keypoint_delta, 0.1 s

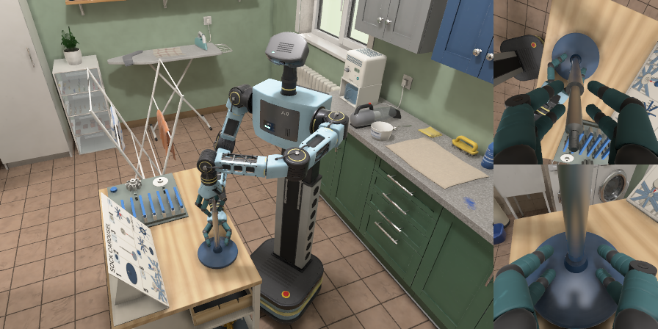R -130 1111 1031, 5 50 -87, -100 0 -6, 55, tips 19 -36 131, 19 36 131, -19 36 131, -19 -37 131. L -141 920 1025, 0 100 0, -77 0 -64, 29, tips 19 23 131, 19 -23 131, -19 -22 131, -19 22 131. Base. Camera 1155, 0 57 82, 100 1 0

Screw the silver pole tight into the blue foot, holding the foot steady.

R499504500505501501496502500t500500500i500501500m500504500r500501500 L492501489528499488473499513t500499500i500500500m500500500r500500500
